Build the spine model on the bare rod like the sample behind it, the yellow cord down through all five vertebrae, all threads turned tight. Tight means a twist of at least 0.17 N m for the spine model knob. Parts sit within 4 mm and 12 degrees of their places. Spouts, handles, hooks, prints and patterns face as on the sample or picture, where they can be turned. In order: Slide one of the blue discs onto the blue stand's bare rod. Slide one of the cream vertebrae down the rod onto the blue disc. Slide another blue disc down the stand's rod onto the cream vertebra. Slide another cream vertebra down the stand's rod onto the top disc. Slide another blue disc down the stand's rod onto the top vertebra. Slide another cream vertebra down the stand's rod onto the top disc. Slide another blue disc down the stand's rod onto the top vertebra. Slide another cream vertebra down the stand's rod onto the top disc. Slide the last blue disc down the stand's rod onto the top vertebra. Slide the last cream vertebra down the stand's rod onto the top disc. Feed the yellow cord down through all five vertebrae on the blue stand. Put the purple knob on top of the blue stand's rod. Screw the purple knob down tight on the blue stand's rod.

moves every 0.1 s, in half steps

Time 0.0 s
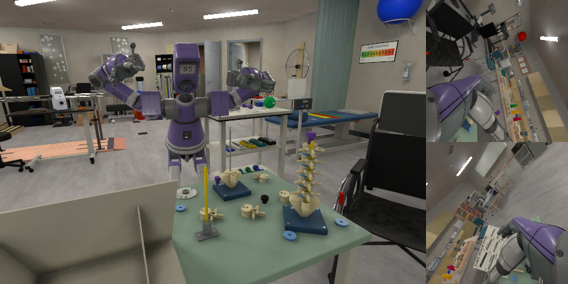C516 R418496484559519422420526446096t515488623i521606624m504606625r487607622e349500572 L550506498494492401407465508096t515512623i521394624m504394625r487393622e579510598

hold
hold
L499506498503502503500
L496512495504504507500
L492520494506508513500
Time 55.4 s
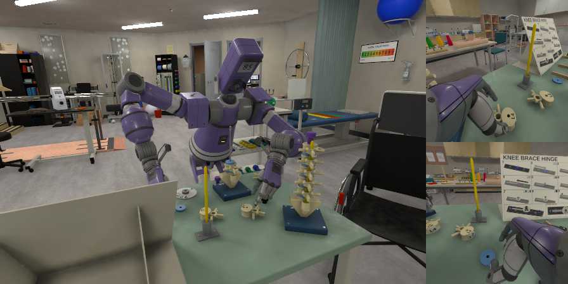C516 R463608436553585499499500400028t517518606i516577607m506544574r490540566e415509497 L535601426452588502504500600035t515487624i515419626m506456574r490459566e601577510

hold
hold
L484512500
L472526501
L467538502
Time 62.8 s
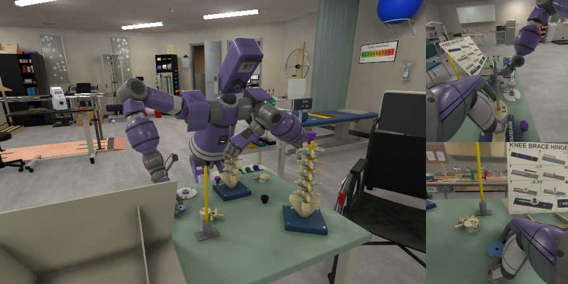C516 R469619436553585499499500400021t517522607i517571608m506544574r490540566e419515487 L517578468467587536574500567029t516483624i515423626m506455563r490457556e601572508

Lm500500501
Rt500504499i501494499m500500497r500500497 Lm500501505r500502505
Rt499504499m500500497r500500497 Lt499501500m500500506r500501505
Rt499503499m500500497 Lm500500506r500500506
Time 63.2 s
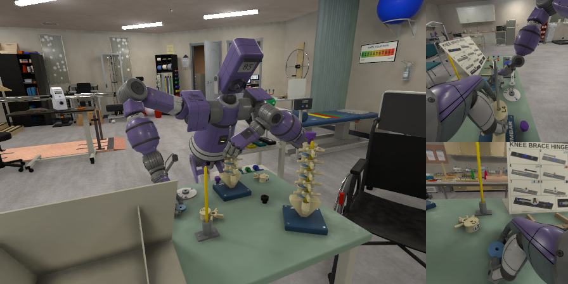C516 R469619436553585499499500400020t517522606i517570608m506544570r490540561e419515487 L517578468467587536574500567032t516485624i515421626m506456568r490459560e601572508

Rt499502499i500496499m500500497r500500497 Lm500500506r500501506
Rt499503499m500500497r500501497 Lm500501505
Ri501495498m500500497
R500490500t499504499m500500497r500501498 L503494497r500500501
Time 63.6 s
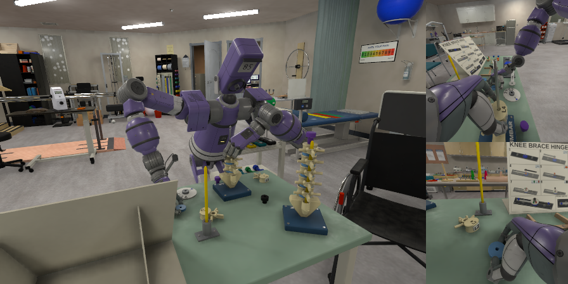C516 R469619436553585499499500400020t517522607i517570608m506544566r490541558e419515487 L517578468467587536574500567031t515485624i515421626m506457574r490460565e601572508

R500470500r500501498 L505480493
R510444502500492500500t500503499m500501498 L515470484
R524420506502478499500t500501499i500497499m500501500r500501500 L528470474501496502500
R530420511502474499500m500500502r500500502e453496571 L536478475503492503500
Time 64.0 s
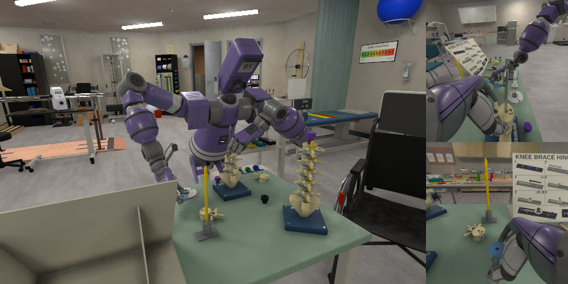C516 R472606437553585505509500400021t517522607i517570608m506545564r490542557e417509494 L521572464466587536573500569031t515485624i515421626m506457574r490460566e602569507

R526438512500478500500m500500503 L535486491501492502500
R525458510498484501500i501496499r500499502e441556558 L529494507501494502500
R529462509500484500500m500500501e451564544 L528496511501494502500
R532460510500484500500m500500501r500500501e471546527 L529496512503494500500e528498518
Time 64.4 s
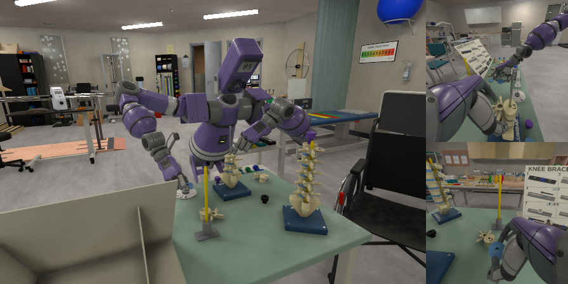C516 R477596439552585511521500402020t517522606i517570608m506544567r490541559e406517506 L527570465463586535569500572031t515485624i515421626m506457574r490460566e606569510

R544444518500476500500r500500501e480534517 L545500528504490502500e544504536
R556426523500470500500i500497499e487532506 L561506547505484506500
R567414529500464500500e492532494 L565524558505482506500
R571414531500464500500i500496499 L555542553505482506500
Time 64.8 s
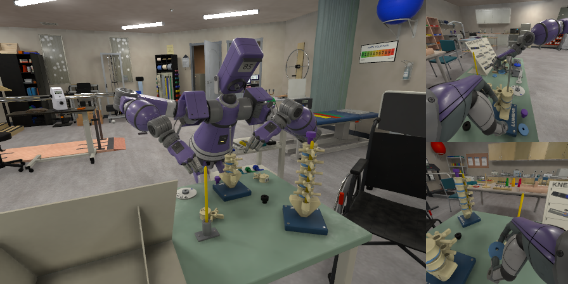C516 R489581445548585522542500409021t517522606i517570608m506544567r490541560e403524508 L539573474457584533561500579031t515485624i515421626m506457574r490460566e617572521

R562422529502468499500t500502499 L537542534504488505500
R553434526502472499500i501495498m500500499r500500499 L521532519503492503500
R546442524502474499500t500503499m500500498r500501498 L511524509501496502500
R545442525502474499500i501494498m500500497e539666419 L505516506503496500500
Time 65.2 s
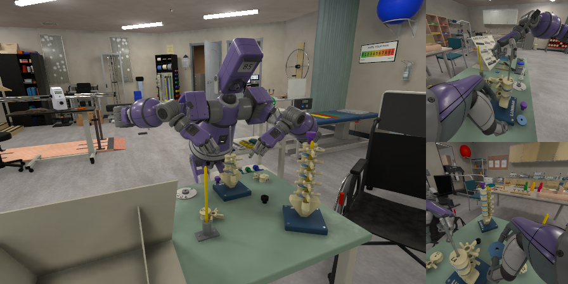C516 R500567451543585531559500419020t517522606i517570607m506544566r490542559e404541499 L543580478453582532556500583031t515485624i515421626m506457574r490460566e622578532

R545436525500474497500r500501498e570632409 L501508502
R554426533498470501500t500504499m500500498r500501498e583574403 L500502500500500500500
R556420541498466501500
R551420548500466500500
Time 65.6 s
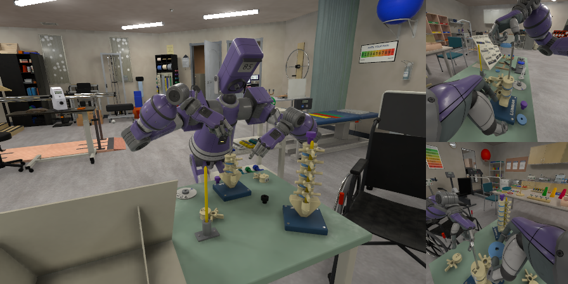C516 R510551458535585539575499434020t517522607i517570607m506544564r490543556e420560480 L543580478453582532556500583031t515485624i515421626m506457574r490460566e622578532

R540432553500468500500
R530456551500474500500
R522488542500480500500
R516508528502488499500t500503499i501495499m500501499
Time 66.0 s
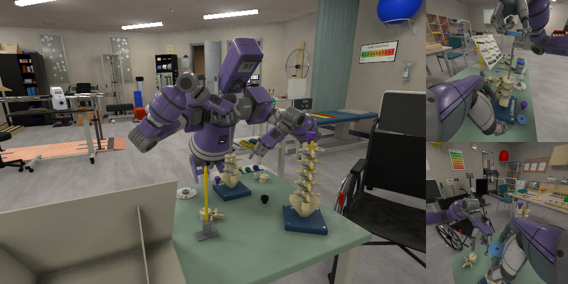C516 R516545468528585544585499448020t517522607i517570608m506544563r490543556e431558470 L543580478453582532556500583031t515485624i515421626m506457574r490460566e622578532

R509510513502494499500t500501499i500497499m500500501
Rm500500502r500499502
Rm500499503
R500500500m500499503r500499503
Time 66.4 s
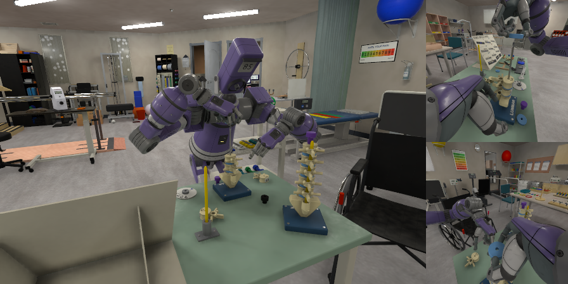C516 R517545469527585545586499449020t517522606i517570608m506544566r490542559e431559470 L543580478453582532556500583031t515485624i515421626m506457574r490460566e622578532

hold
hold
R502510499
R502518496
R502520496
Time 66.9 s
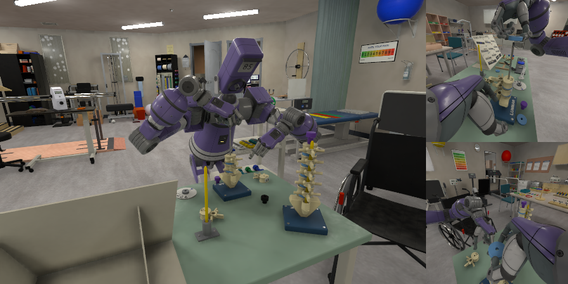C516 R517547469527585545586499449020t517522606i517570608m506544567r490542560e431560471 L543580478453582532556500583031t515485624i515421626m506457574r490460566e622578532

R500518500
R500526500
R500538500
R500556500
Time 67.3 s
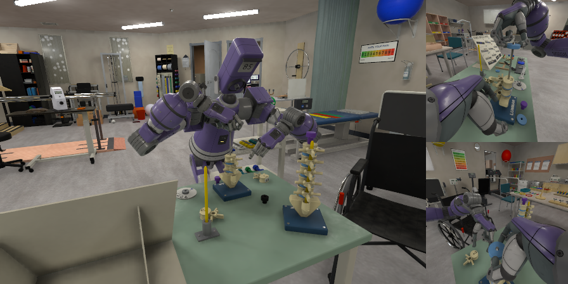C516 R517553469527585545586499449020t517522606i517570608m506544567r490542560e429563473 L543580478453582532556500583031t515485624i515421626m506457574r490460566e622578532

R498574501
R500586500
R500586500
R500570500
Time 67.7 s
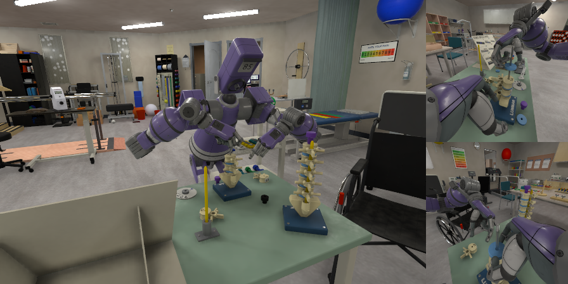C516 R517569469528585546586499449020t517522606i517570608m506544567r490542560e423569480 L543580478453582532556500583031t515485624i515421626m506457574r490460566e622578532

R498552501
R500536500
R500524500
R500512500
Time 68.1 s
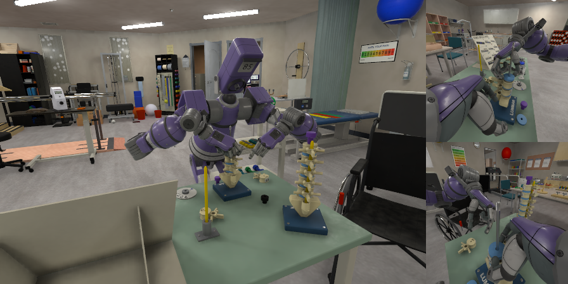C516 R517578469527585545586499449020t517522606i517570608m506544567r490542560e420571484 L543580478453582532556500583031t515485624i515421626m506457574r490460566e622578532

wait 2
Ri500498500
Rt499500500i500499500
Rt500499500i500501500
R500502500t500498500i500502500
Rt500497500i500503500
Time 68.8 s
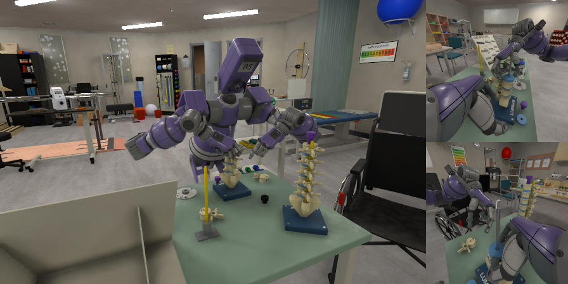C516 R517578469528585545586499449022t517521606i517572608m506544567r490542560e420571484 L543580478453582532556500583031t515485624i515421626m506457574r490460566e622578532

Rt498497500i499503500
Rt499497500i499504500m500500501r500500501
Rm500500504r500499503
Ri500501500m500500505r500499504
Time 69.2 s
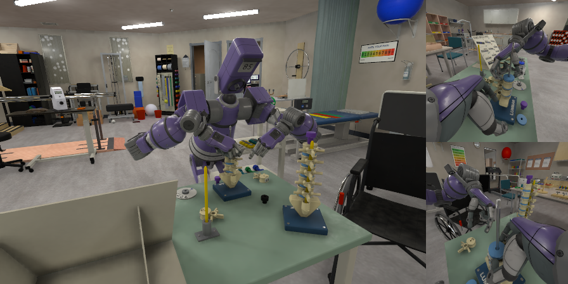C516 R517579469527585545586499449027t516518606i516576608m506543569r490542561e420571484 L543580478453582532556500583031t515485624i515421626m506457574r490460566e622578532

Rm500500505r500499504
Rr500499503
Rm500500502
hold
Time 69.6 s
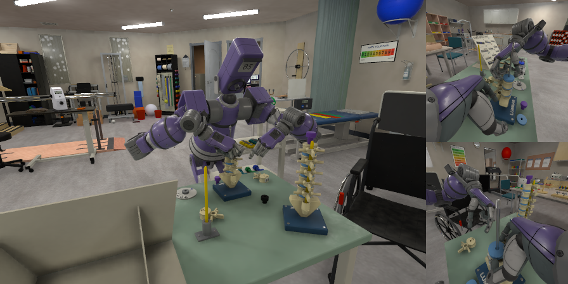C516 R517578469528585545586499449028t517517606i516576608m506543573r490540565e420571484 L543580478453582532556500583031t515485624i515421626m506457574r490460566e622578532

R499492498 L500494500500502500500t500501500i500499500
R498480494 L503486500500506500500
R490472482 L511488501500510500500
R478472468503504500500r500500501 L524502503500516500500t500501500
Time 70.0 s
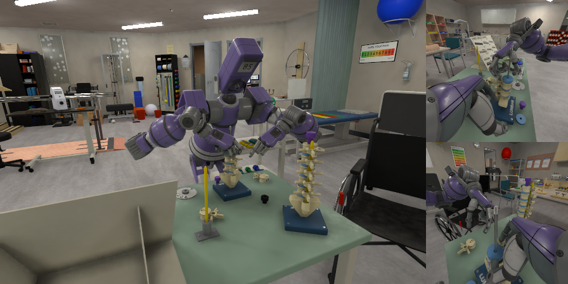C516 R516575467527585545586499449028t517517606i516576608m506543574r490540565e421570483 L544578478454582534559500581033t515486624i515420626m506457574r490460566e622577531

R466484463503510500500 L535522504500522500500
R450504469504516499500 L542540506501530502500
R446516477503516497500 L539544509501530502500
R456518488502514499500e449456548 L529538507500524500500
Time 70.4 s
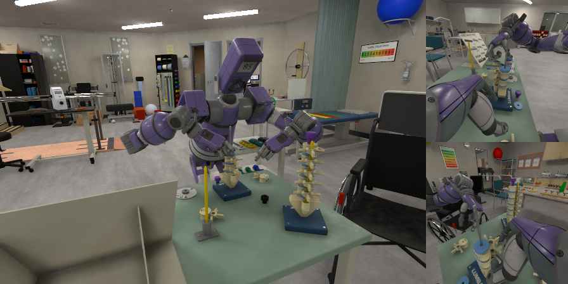C516 R507574461533583545581500441028t517517606i516576608m506543574r490540566e414565489 L552585480460582542573500569033t515487624i515420626m506457574r490460566e622579533

R465516496502510499500e455444543 L521530506499518498500
R469516498503508500500 L517526504500514500500
R471516496503508500500e472462535 L518526506502516499500
R471516496502508499500e483508533 L519536507502522499500
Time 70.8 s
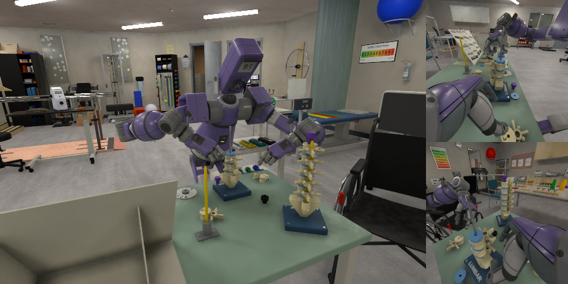C516 R501578460536583543577500436028t517517606i516576608m506543574r490540566e406555497 L557591481466582546581500559033t515487624i515420626m506457574r490460566e622581534

R470518499502508499500e493546529 L520550512500528500500
R477514498502506499500 L514548514500524500500
L506536513500518500500
R497500500501502502500 L499520508500510500500
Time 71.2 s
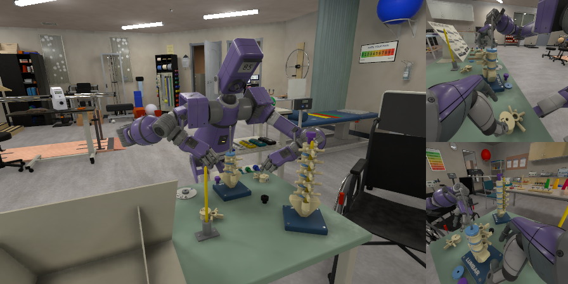C516 R496580459539582542574500433028t517517606i516576608m506543574r490540566e405562501 L560600484474582551589501545033t515487624i515420626m506457574r490460566e620584534

L498508504
L500502500499502498500
hold
L500500500
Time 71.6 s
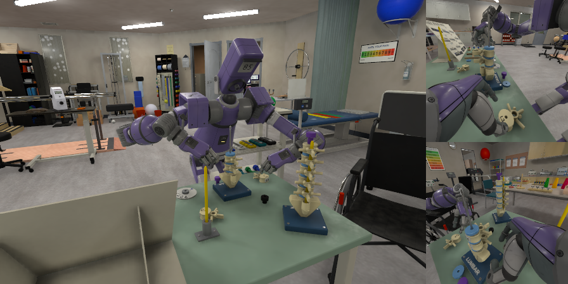C516 R496580459539582543573501432028t517517606i516576608m506543574r490540566e405562501 L560601485475582552590500543033t515487624i515420626m506457574r490460566e620584533

hold
hold
L495512512
L488524523502498499500
L486536527
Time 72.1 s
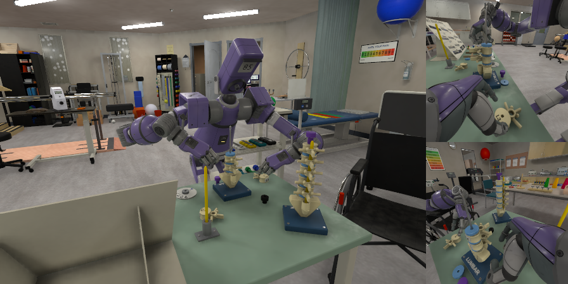C516 R496580459539582543573501432028t517517606i516576608m506543574r490540566e405562501 L558604488475582552590500544033t515487624i515420626m506457574r490460566e620585536

L490540522
L493538514
L497530505
L500518500
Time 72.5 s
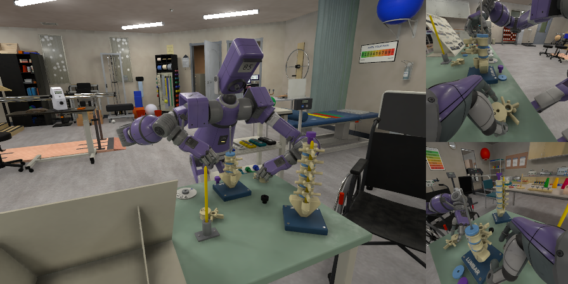C516 R496580459539582543573501432028t517517606i516576608m506543574r490540566e405562501 L557611490475582552590499544033t515487624i515420626m506457574r490460566e620589539

hold
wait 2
Lt500494500i500506500
Lt500489500i500512500
Lt500488500i500511500
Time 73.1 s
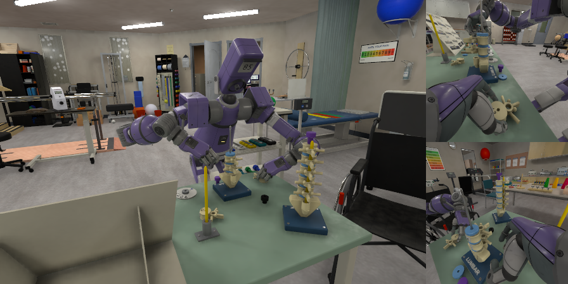C516 R496580459539582543573501432028t517517606i516576608m506543574r490540566e405562501 L557612490475582552590499544026t515482624i515425626m506457574r490460566e619589539

Lt500497500i500504499
Lt500493499i501508498m500500497r500500498
Lt501491498i502510497r500500497
Li501509498m500500497
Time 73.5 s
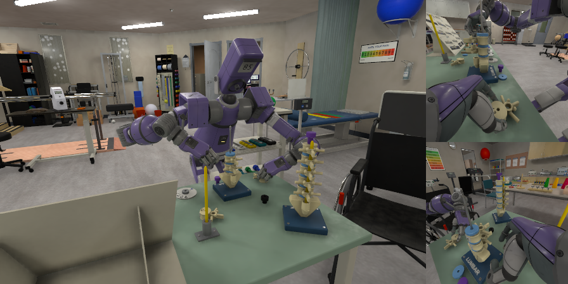C516 R496580459539582543573501432028t517517606i516576608m506543574r490540566e405562501 L557612490475582552590499544024t515481625i515427625m506457571r490460564e619589539

Lt501488498i501511498m500500497r500500497
Lm500500497r500500497
Lm500500497
Lt500488498m500500497r500499497
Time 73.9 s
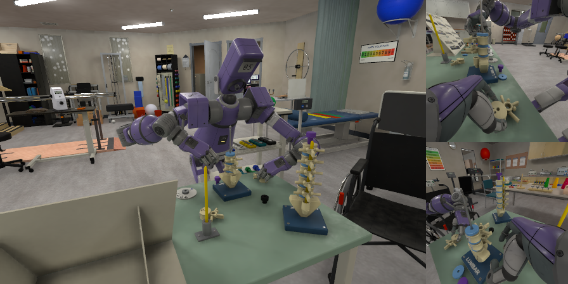C516 R496580459539582543573501432028t517517606i516576608m506543574r490540566e405562501 L557612490475582552590499544024t515481624i515427625m506457568r490459560e619589539

L500490500
L500470500m500500497r500499497
L503442497e512474487
L506416492e513462478
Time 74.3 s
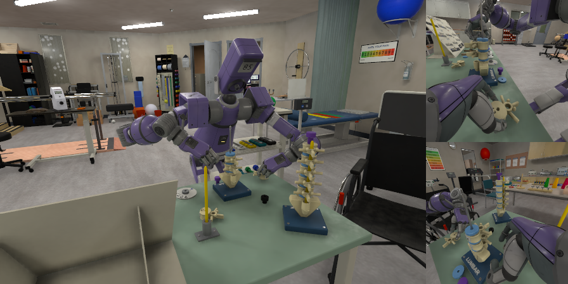C516 R496580459539582543573501432028t517517606i516576608m506543574r490540566e405562501 L557606490475582552590499544024t515481624i515427625m506457564r490458557e621587538

L512398487m500499498r500499499e511456470
L515398484e507454465
L517408483
L514434486
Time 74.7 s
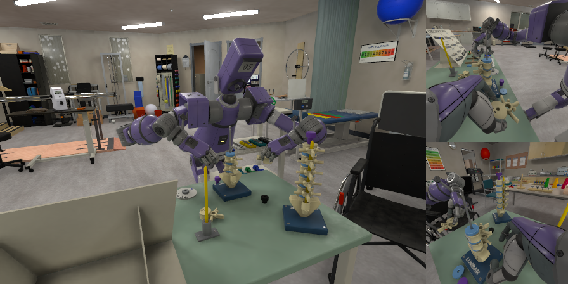C516 R496580459539582543573501432028t517517606i516576608m506543574r490540566e405562501 L560586487475582552590499544024t515481624i515427625m506456563r490457556e622577531

L511458491
L505480496
hold
hold
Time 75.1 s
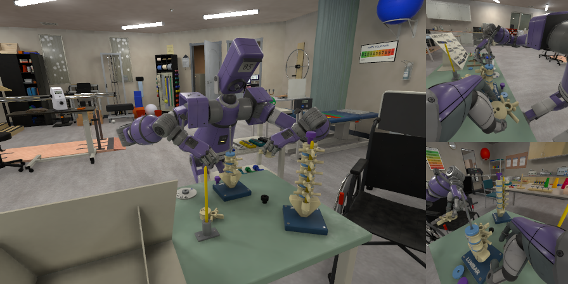C516 R496580459539582543573501432028t517517606i516576608m506543574r490540566e405562501 L562580486475582552590499544024t515481624i515427625m506456563r490457556e622574529

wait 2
R500498500 L500498500
R500488500e502494499 L500488500e494496500
R500476500e503484500 L500476500e492488499
R500464500497500500500e503472500 L500464500e489476499
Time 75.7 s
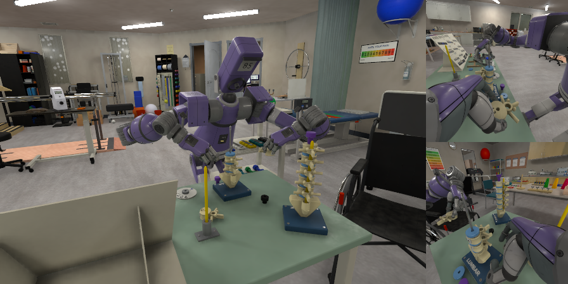C516 R496577459539582543573501432028t517517606i516576608m506543574r490540566e405560501 L562577486475582552590500544024t515481624i515427625m506456563r490457556e621573529

R500456500e502464499 L498456501e489468499
R500446500e500454497 L500444500e489460496
R500450500e500454497 L500450500499500498500e490460498
R501454502e502456499 L500452500e492460499
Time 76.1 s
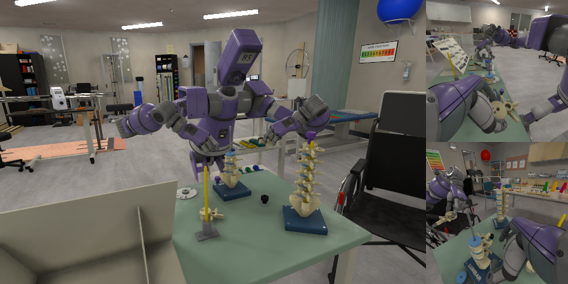C516 R496567459539582542574500432028t517517606i516576608m506543574r490540566e405552501 L562567486475582551590499544024t515481624i515427625m506456563r490457556e619565528

R500456500e500458500 L500456500e493460501
R500456500e500458500 L500456500e493460501
R500458500e500460500 L500458500e494460502
R500456500e500460500 L500456500e494460502
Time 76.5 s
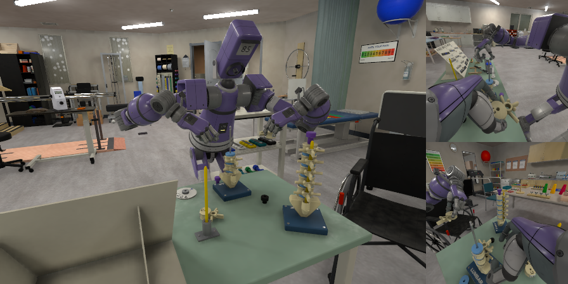C516 R496558459539582542574500432028t517517606i516576608m506543574r490540566e405543501 L561558486476582551590499544024t515481624i515427625m506456563r490457556e618557528

R500460500e501462502 L500458500e494460502
R500456500e501460502 L500456500e494458502
R500456500e501460502 L500456500e493458504
R500456500499500498500e501460502 L500456500e493456504
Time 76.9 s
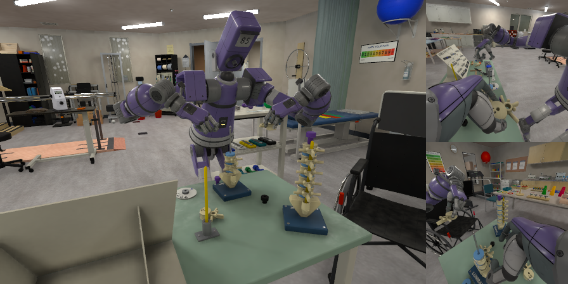C516 R496549459539582542574500432028t517517606i516576608m506543574r490540566e406534501 L562549486476582551590499544024t515481624i515427625m506456563r490457556e616548529

R500456500e503462500 L499454498e493454504
R500458500e503464500 L500458500e491456505
R500458500e506464500 L500458500e490456506
R500460500e506464500 L500460500e490456506
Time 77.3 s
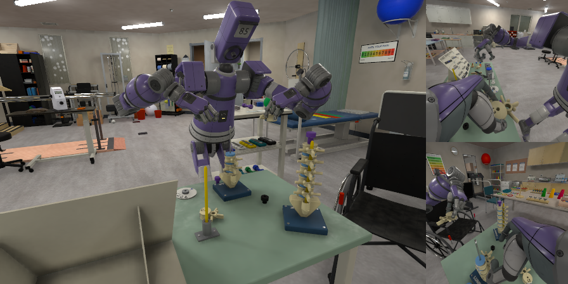C516 R496540459539582541574499432028t517517606i516576608m506543574r490540566e406527501 L562539486476582551590499544024t515481624i515427625m506456563r490457556e614539529

R500462500e506466500 L500464500e488458508
R500470500501500502500e505470503 L500470500e485460510
R500484500e507478505 Le486470512
R500498500501500502500 L500498500501500502500
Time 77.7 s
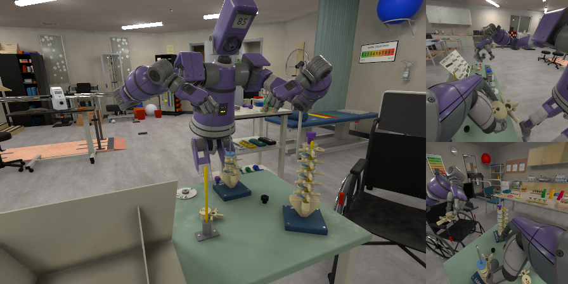C516 R496533459539582542574500432028t517517606i516576608m506543574r490540566e408521502 L562533486476582551590499544024t515481624i515427625m506456563r490457556e612531531

R500504500
hold
hold
hold
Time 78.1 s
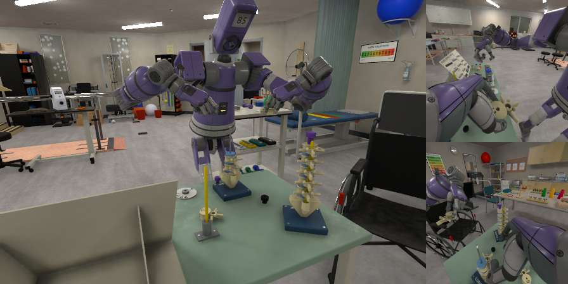C516 R496534459538582542574501432028t517517606i516576608m506543574r490540566e408521502 L561534486475582552590500544024t515481624i515427625m506456563r490457556e611531531

hold
B499498500
B499496501
L499498498 B499494502
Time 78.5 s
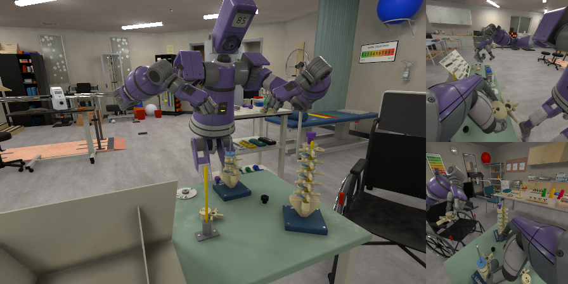C516 R496534459538582542574500432028t517517606i516576608m506543574r490540566e407521502 L561534486475582552590500544024t515481624i515427625m506456563r490457556e611531532

B499491503
B498488504
B498486505
B497483506
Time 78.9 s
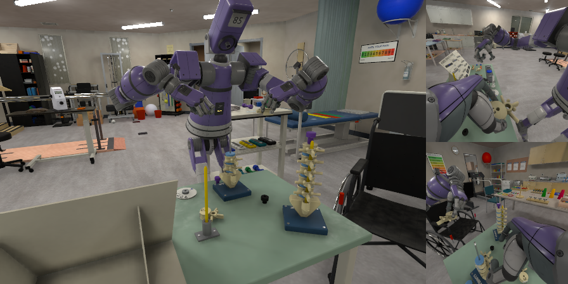C516 R492534458538582543575500433028t517517606i516576608m506543574r490540566e404521499 L557534485474582552589500545024t515481624i515427625m506456563r490457556e607531531

Lt502488498m500499500 B497481507
B496479508
B496476509
B496474509
